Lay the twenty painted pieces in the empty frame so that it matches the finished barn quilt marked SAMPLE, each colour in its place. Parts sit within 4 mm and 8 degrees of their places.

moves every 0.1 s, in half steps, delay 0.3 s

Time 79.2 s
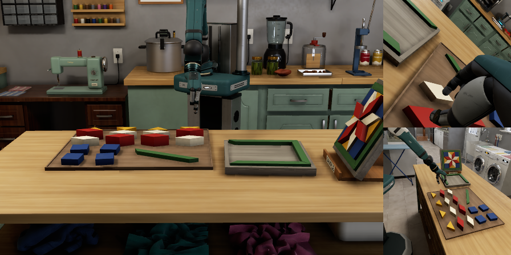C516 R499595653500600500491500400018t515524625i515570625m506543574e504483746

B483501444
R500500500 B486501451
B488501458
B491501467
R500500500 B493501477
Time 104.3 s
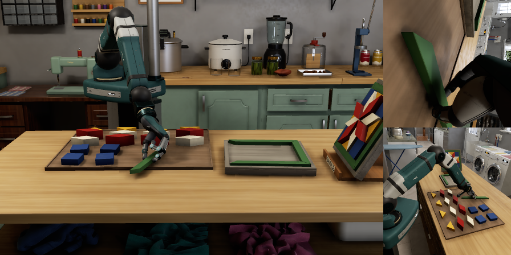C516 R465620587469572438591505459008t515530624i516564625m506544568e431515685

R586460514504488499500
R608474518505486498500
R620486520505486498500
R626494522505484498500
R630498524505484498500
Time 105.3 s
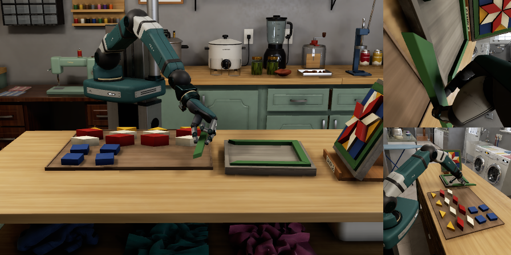C516 R513608595483577439598506479008t515530625i516564625m506544565e450521692

R535512509
R513508505
R505504504
hold
R502500501498500499500
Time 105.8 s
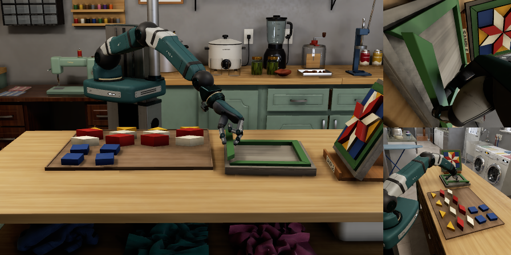C516 R531611598487579440599506486008t515530625i516564625m506544565e456530692

hold
hold
R498500499502500501500
R499500497504502499500
R499508497
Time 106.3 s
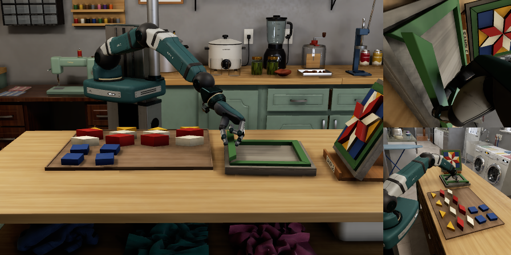C516 R531611598488578439599505486008t515530625i516564625m506544565e456530692

R501516498503502499500
R500520500
R500518500
R500510500
R500504500
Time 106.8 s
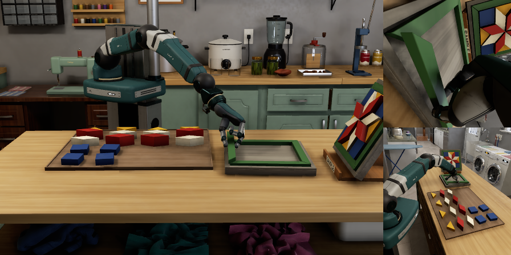C516 R531614598487580441599505484008t515530625i516564625m506544565e457533691

R502502501
R506500500502500501500
R508500501
R506500502
R504502501
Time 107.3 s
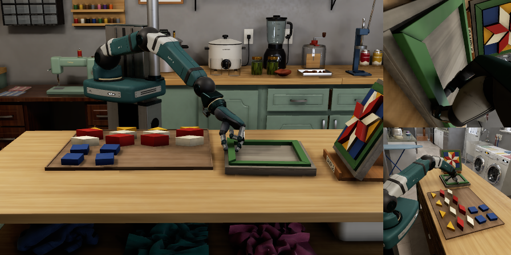C516 R532616598487580441599505484008t515530625i516564625m506544565e457534691

R502508501
R497508501
hold
R497502501
R497502501
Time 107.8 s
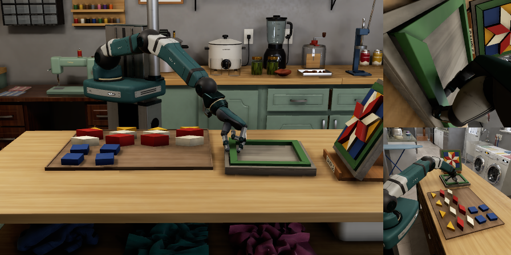C516 R533617598486580442599505485008t515530625i516564625m506544565e458536691

hold
hold
R500502500t502504499i500495499m500501499
R500504500t501501500i500498500m500501500
Rt500499500i500501500m500499500
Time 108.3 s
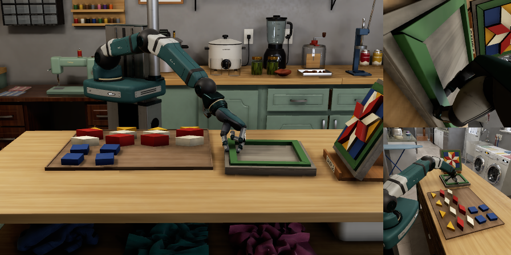C516 R532617598486580442599505485008t514531624i516565625m506544565e457536691

Rt500496500i500503500m500499501
Rt500494500i500504500
Rt501490500i500506499m500500504
Rt503490501i500502500m500500506
Rt504492500m500500506
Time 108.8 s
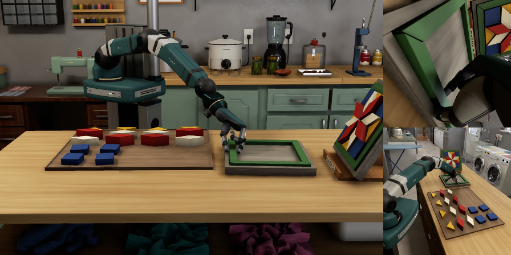C516 R532617598486580442599506485011t513529624i515568626m506543565e457536691

R502496501t502498500m500500505
R500488500m500500502
R500476500m500500502
R499458502t500502500
R499440502
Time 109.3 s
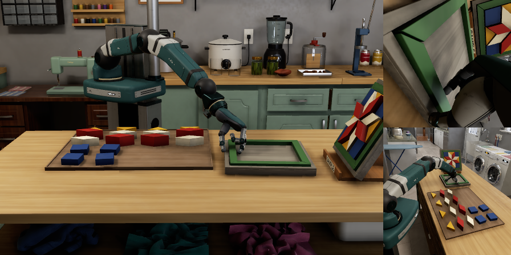C516 R532617598486580442599506484022t515520624i515571626m506543572e457536691

R500428500m500501501
R497426501
R488420504503502499500
R474414508503506497500
R451412512506510496500
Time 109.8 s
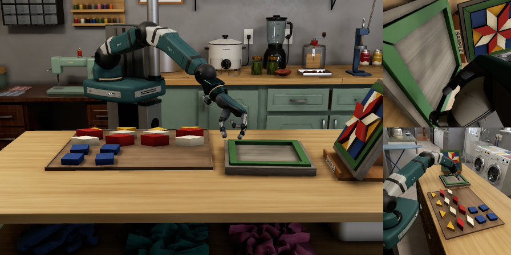C516 R532603598487580442599505485020t516522624i515571626m506543574e456529693

R427418518506514496500
R406438525508518495500
R391464531511522493500
R380484531514526492500
R374494531514528492500
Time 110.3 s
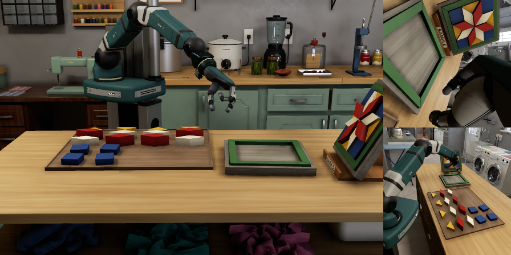C516 R517580603484583447597502474020t516522624i515571626m506544574e445505701

R369498531512530491500
R367500532512530491500
R367500532512532491500
R369502533512534491500
R367502532512534491500
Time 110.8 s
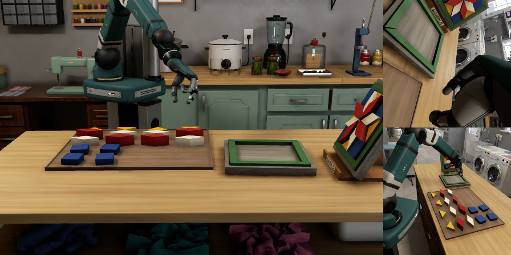C516 R484578612480590460587498451020t516522624i515571626m506544574e428488711

R367500532510536491500
R365500532510538489500
R365500532510540489500
R363500531508540490500
R362500533508542490500
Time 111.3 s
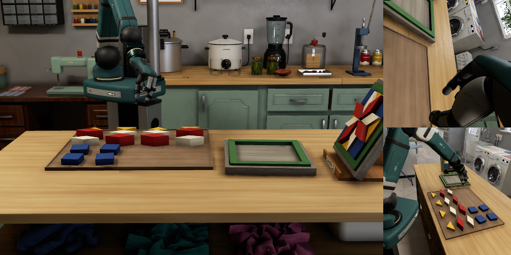C516 R450578622479595476566496425020t516522624i515571626m506544574e414479723

R362500533508544490500
R362500533506544489500
R362500535506546489500
R360500534506548489500
R357500535504550489500
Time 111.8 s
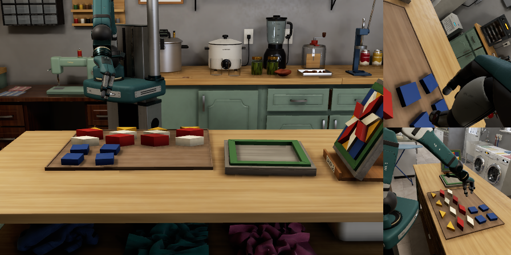C516 R419578631482598488536495407020t516522624i515571626m506544574e406476732

R359500536502550488500
R359500536502550490500
R360502539502548490500
R370500536502546490500
R386500533501540492500
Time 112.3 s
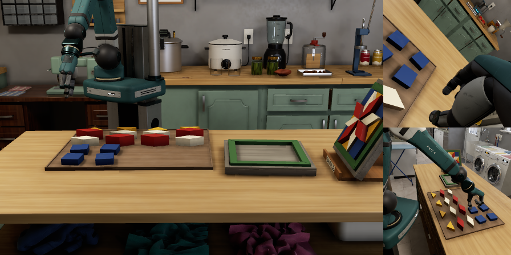C516 R385578640492600498492497400020t516522624i515571626m506544574e401474740

R414500526500530494500
R443500517501518498500
R467500509500508500500
hold
hold
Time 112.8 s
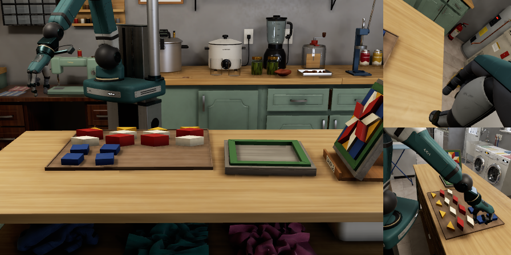C516 R358578648500600500457500410020t516522624i515571626m506544574e398474741

hold
hold
hold
B499500497
B497500488
B494500476
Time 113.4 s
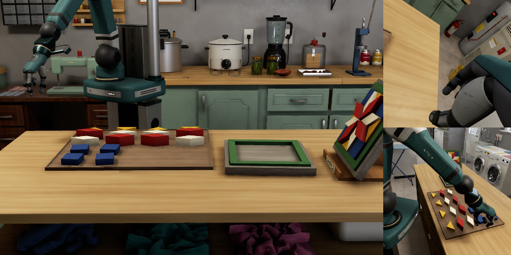C516 R356578649500600500456500410020t516522624i515571626m506544574e397474741

R499500502 B491500463
R499500502 B489501452
B486501442
R497500501 B484501435
B483501429
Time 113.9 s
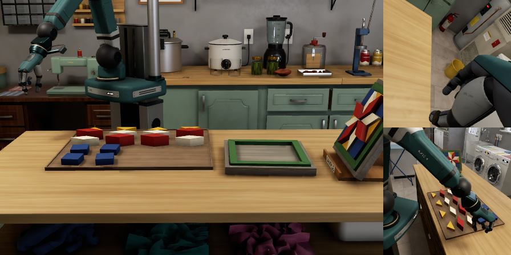C516 R346578658500600500447500415020t516522624i515571626m506544574e397474745

B482501425
B481501424
B482501425
B483501428
B484501434
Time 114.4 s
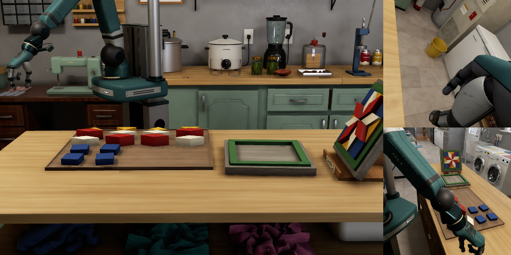C516 R326578687500600500426500433020t516522624i515571626m506544574e398474757

B486501442
B488501451
B490501462
R500500500 B493500474
R501500498 B497500487
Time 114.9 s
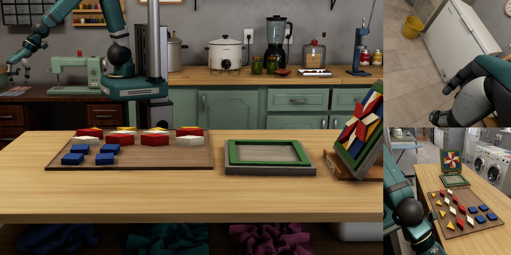C516 R316578713500600500413500451020t516522624i515571626m506544574e401474765

B496500496
B488500499
B476500498
R506496502 B465500497
B454500495
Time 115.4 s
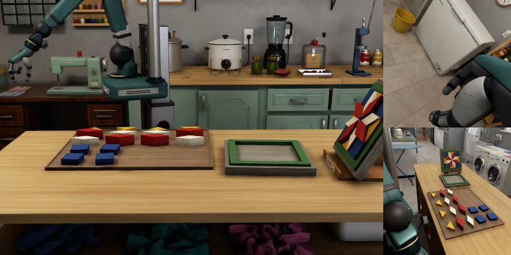C516 R314578722500600500410500457020t516522624i515571626m506544574e404474769

B446501493
B440501492
B437501494
B435500494
B436500493
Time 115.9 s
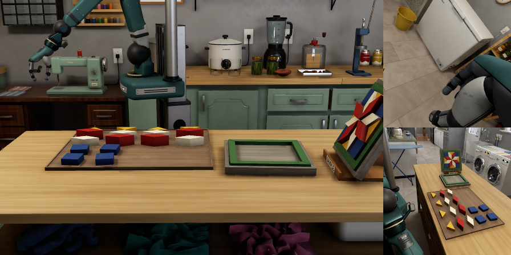C516 R336578731500600500409500459020t516522624i515571626m506544574e423474775

B440501492
B446501492
B453500495
B463500497
B474500497
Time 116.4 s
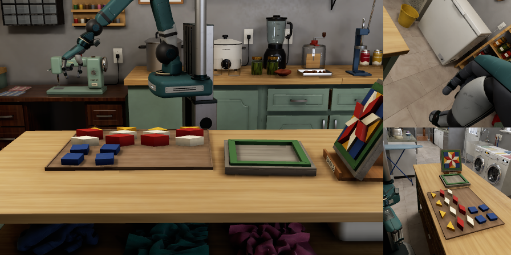C516 R367578744500600500408500461020t516522624i515571626m506544574e456474785

B486500498
B496500502
B499500510
B498500522
B496500535
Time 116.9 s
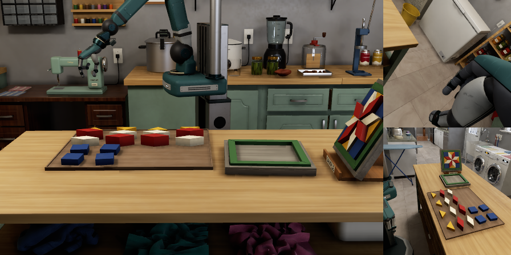C516 R381578748500600500408500462020t516522624i515571626m506544574e473474790

R503498499 B495500546
R501500498 B494500555
B493500564
B493500570
B492499574
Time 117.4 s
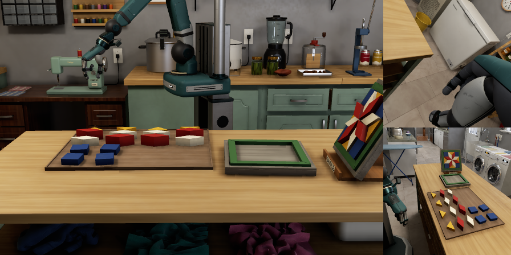C516 R391578732500600500414500449020t516522624i515571626m506544574e477474787

R500500500 B491499577
B491499578
B492499577
B492499573
B493499567
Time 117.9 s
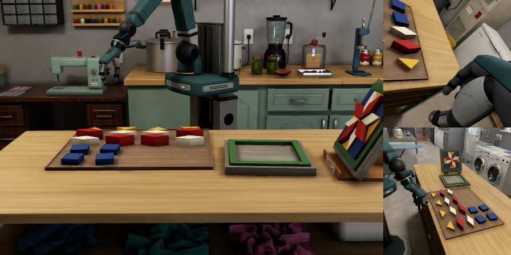C516 R419578707500600500431500427020t516522624i515571626m506544574e485474782

B493500560
B494500551
B495500542
B497500531
R498500499 B498500519
